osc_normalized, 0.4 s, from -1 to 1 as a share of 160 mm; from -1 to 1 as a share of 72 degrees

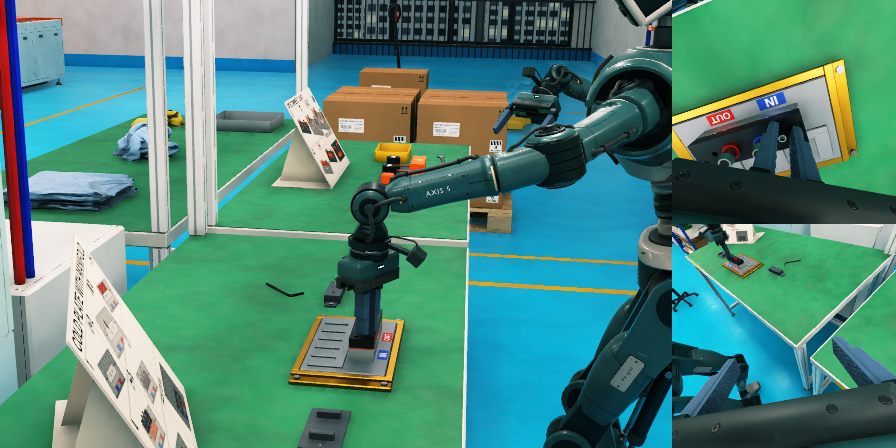R 365 -287 270, 29 77 -57, 94 -35 0, 110. L 410 631 72, 0 0 -100, 29 96 0, 15. Base. Camera -86 1964 626, 37 -89 -26, -92 -39 2

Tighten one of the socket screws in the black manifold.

[0.000, 0.000, 0.000, 0.000, 0.000, 0.000, -1.00, 0.001, 0.003, 0.000, 0.001, -0.001, -0.057, 1.00, 0.000, 0.000, 0.000]
